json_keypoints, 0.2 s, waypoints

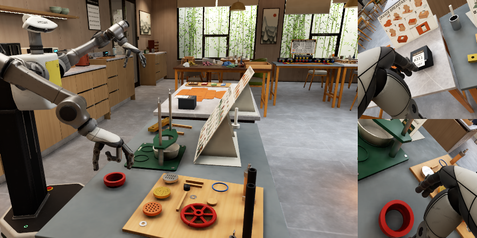R 488 -682 80, 0 0 -100, 100 0 0, 93, tips 10 -3 133, 25 106 135, 7 106 135, -11 43 72. L 552 199 334, 0 0 -100, -100 0 0, 104, tips 9 10 133, 25 -112 135, 6 -113 135, -11 -113 131. Base. Camera 607 -1523 492, 13 95 -29, 99 -13 -1
{"right": {"points": [488.0, -682.3, 199.6, 431.5, -682.7, 79.6, 544.1, -682.1, 79.5], "thumb": [9.9, -3.0, 133.5], "index": [25.2, 105.7, 135.4], "middle": [6.7, 105.8, 135.5], "ring": [-10.8, 43.2, 71.5]}, "left": {"points": [552.0, 198.6, 453.6, 489.9, 198.8, 333.7, 613.6, 198.8, 333.5], "thumb": [8.8, 9.9, 133.1], "index": [24.9, -112.5, 134.8], "middle": [6.5, -112.6, 135.3], "ring": [-11.4, -113.2, 131.3]}, "base": [0.0, 0.0, 0.000]}

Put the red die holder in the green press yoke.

{"right": {"points": [488.8, -679.0, 189.1, 432.2, -679.3, 69.2, 544.9, -678.8, 69.0], "thumb": [9.6, -3.2, 133.4], "index": [25.2, 105.9, 135.4], "middle": [6.6, 106.0, 135.5], "ring": [-10.6, 43.0, 71.1]}, "left": {"points": [552.1, 198.3, 453.7, 490.0, 198.6, 333.8, 613.7, 198.6, 333.6]}, "base": [-0.1, 0.1, 0.000]}
